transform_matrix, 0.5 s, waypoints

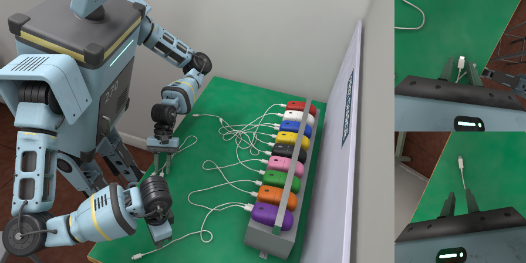R 353 -379 83, -4 -3 -100, -63 77 1, 25. L 269 -86 32, 10 -51 -85, -99 -16 -2, 30. Base. Camera 555 -798 917, -16 72 -67, 97 24 3
right matrix: -0.772 -0.635 -0.045 0.353 -0.634 0.773 -0.025 -0.379 0.051 0.009 -0.999 0.083; gripper: 0.025
left matrix: 0.126 -0.987 0.103 0.269 -0.843 -0.161 -0.513 -0.086 0.523 -0.022 -0.852 0.032; gripper: 0.030
base: 0.000 0.000 0.000

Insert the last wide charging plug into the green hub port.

right matrix: -0.821 -0.570 -0.033 0.293 -0.569 0.822 -0.019 -0.404 0.038 0.003 -0.999 0.036
left matrix: 0.130 -0.986 0.105 0.268 -0.843 -0.166 -0.512 -0.086 0.522 -0.022 -0.853 0.032
